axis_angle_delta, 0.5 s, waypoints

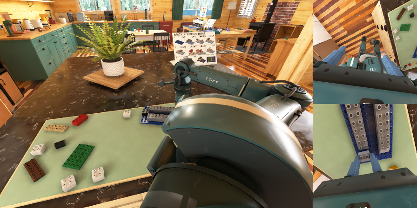R 194 -565 66, 0 0 -100, 33 -94 0, 31. L 312 164 487, 0 0 -100, 0 -100 0, 110. Base. Head -64 35. Camera 68 -79 458, 36 -73 -57, -90 -44 0

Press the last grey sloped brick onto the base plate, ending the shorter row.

right position: 0.1 0.0 -1.6; gripper: 0.0
left position: 0.0 0.0 0.0
base: 0.0 0.0 0.0
